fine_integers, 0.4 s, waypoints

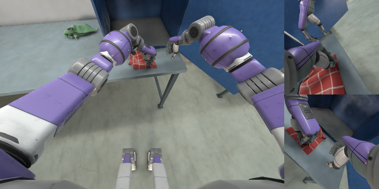R 645 -176 883, 0 0 -100, 93 37 0, 30, tips 15 25 124, 21 69 125, 4 69 125, -13 69 122. L 620 -48 833, 0 -3 -100, -21 98 -3, 0, tips 14 -41 125, 23 -48 125, 4 -49 127, -13 -47 122. Base. Head 0 62. Camera 154 0 1284, 47 0 -88, 0 -100 0
64505,-17615,88288,-17565,-26027,5,2955,1493,2463,12422,2076,6907,12511,364,6929,12488,-1269,6917,12184,62039,-4818,83285,3263,-31228,478,0,1419,-4135,12490,2312,-4765,12482,424,-4872,12650,-1267,-4702,12201,0,0,0,-5,10834

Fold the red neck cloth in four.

64505,-17614,88289,-17564,-26025,2,2964,1507,2454,12421,2073,6912,12509,366,6935,12485,-1266,6923,12181,61961,-4551,82547,3263,-31247,484,0,1715,-6345,11601,1980,-3674,11979,417,-4085,12268,-1267,-4694,12201,1,-8,2,1,10820
